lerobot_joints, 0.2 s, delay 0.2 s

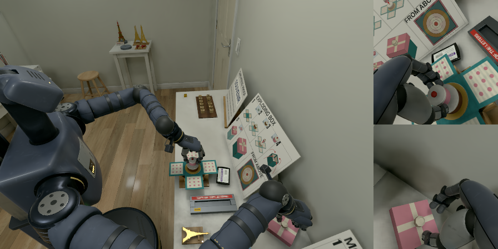R joints 82 51 -78 67 -121 65 -137, 698 -433 86, 0 0 -100, 92 -39 0, 38, tips 15 20 125, 24 73 126, 6 73 125, -10 40 66, -21 39 60. L joints 88 15 -87 104 55 -78 70, 509 -75 105, -1 -1 -100, -93 38 1, 28, tips 15 -24 125, 24 -67 125, 7 -67 125, -9 -42 60, -21 -40 54. Torso joints 594. Base. Camera 288 -563 756, 29 71 -64, 91 -41 -4
{"right_j1.pos": 81.8, "right_j2.pos": 50.8, "right_j3.pos": -78.0, "right_j4.pos": 66.9, "right_j5.pos": -121.4, "right_j6.pos": 64.5, "right_j7.pos": -136.9, "right_grip.pos": 40, "right_thumb_x.pos": 15.3, "right_thumb_y.pos": 20.2, "right_thumb_z.pos": 124.6, "right_index_x.pos": 23.6, "right_index_y.pos": 73.3, "right_index_z.pos": 125.7, "right_middle_x.pos": 6.0, "right_middle_y.pos": 73.2, "right_middle_z.pos": 125.4, "right_ring_x.pos": -10.1, "right_ring_y.pos": 40.0, "right_ring_z.pos": 66.2, "right_little_x.pos": -21.5, "right_little_y.pos": 39.1, "right_little_z.pos": 59.6, "left_j1.pos": 87.9, "left_j2.pos": 14.9, "left_j3.pos": -86.6, "left_j4.pos": 103.9, "left_j5.pos": 55.0, "left_j6.pos": -78.3, "left_j7.pos": 69.6, "left_grip.pos": 29, "left_thumb_x.pos": 15.4, "left_thumb_y.pos": -24.3, "left_thumb_z.pos": 124.7, "left_index_x.pos": 24.2, "left_index_y.pos": -66.5, "left_index_z.pos": 125.1, "left_middle_x.pos": 6.8, "left_middle_y.pos": -67.2, "left_middle_z.pos": 125.2, "left_ring_x.pos": -9.5, "left_ring_y.pos": -41.5, "left_ring_z.pos": 59.9, "left_little_x.pos": -21.2, "left_little_y.pos": -39.8, "left_little_z.pos": 54.0, "t1.pos": 593.8, "forward.pos": 0.0, "left.pos": 0.0, "turn_left.pos": 0.0}

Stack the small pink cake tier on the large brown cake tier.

{"right_j1.pos": 81.8, "right_j2.pos": 50.8, "right_j3.pos": -78.0, "right_j4.pos": 66.9, "right_j5.pos": -121.4, "right_j6.pos": 64.5, "right_j7.pos": -136.9, "right_grip.pos": 39, "right_thumb_x.pos": 15.4, "right_thumb_y.pos": 20.0, "right_thumb_z.pos": 124.6, "right_index_x.pos": 23.6, "right_index_y.pos": 73.4, "right_index_z.pos": 125.7, "right_middle_x.pos": 6.0, "right_middle_y.pos": 72.7, "right_middle_z.pos": 124.8, "right_ring_x.pos": -10.1, "right_ring_y.pos": 40.1, "right_ring_z.pos": 65.8, "right_little_x.pos": -21.3, "right_little_y.pos": 39.1, "right_little_z.pos": 59.5, "left_j1.pos": 86.9, "left_j2.pos": 14.9, "left_j3.pos": -87.3, "left_j4.pos": 103.8, "left_j5.pos": 53.7, "left_j6.pos": -77.7, "left_j7.pos": 69.9, "left_grip.pos": 29, "left_thumb_x.pos": 15.5, "left_thumb_y.pos": -23.3, "left_thumb_z.pos": 124.8, "left_index_x.pos": 24.1, "left_index_y.pos": -67.7, "left_index_z.pos": 125.3, "left_middle_x.pos": 6.8, "left_middle_y.pos": -68.4, "left_middle_z.pos": 125.5, "left_ring_x.pos": -9.5, "left_ring_y.pos": -41.5, "left_ring_z.pos": 60.7, "left_little_x.pos": -21.3, "left_little_y.pos": -39.0, "left_little_z.pos": 54.0, "t1.pos": 593.9, "forward.pos": -0.2, "left.pos": 0.0, "turn_left.pos": 0.0}
